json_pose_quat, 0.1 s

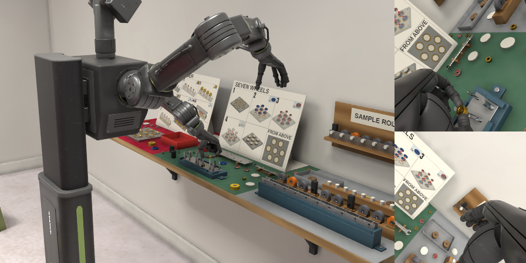R 485 -296 368, 0 0 -100, 100 0 0, 81, tips 13 -10 103, 18 89 104, 3 90 105, -11 90 102, -24 88 86. L 430 -64 64, 0 0 -100, -94 35 0, 5, tips 15 -26 90, 16 -49 91, 6 -38 55, -8 -35 50, -18 -34 46. Base. Camera -625 -1411 640, 57 78 -27, 81 -59 1
{"right": {"position": [0.485, -0.296, 0.368], "rotation": [0.002, -0.707, -0.707, 0.000], "gripper": 0.081, "thumb": [0.013, -0.010, 0.103], "index": [0.018, 0.089, 0.104], "middle": [0.003, 0.090, 0.105], "ring": [-0.011, 0.090, 0.102], "little": [-0.024, 0.088, 0.086]}, "left": {"position": [0.430, -0.064, 0.064], "rotation": [0.000, -0.572, 0.820, -0.001], "gripper": 0.005, "thumb": [0.015, -0.026, 0.090], "index": [0.016, -0.049, 0.091], "middle": [0.006, -0.038, 0.055], "ring": [-0.008, -0.035, 0.050], "little": [-0.018, -0.034, 0.046]}, "base": [0.000, 0.000, 0.000]}

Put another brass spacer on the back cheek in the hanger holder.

{"left": {"position": [0.431, -0.063, 0.063], "rotation": [0.003, -0.572, 0.820, 0.000], "gripper": 0.000, "thumb": [0.015, -0.029, 0.089], "index": [0.016, -0.046, 0.090]}}
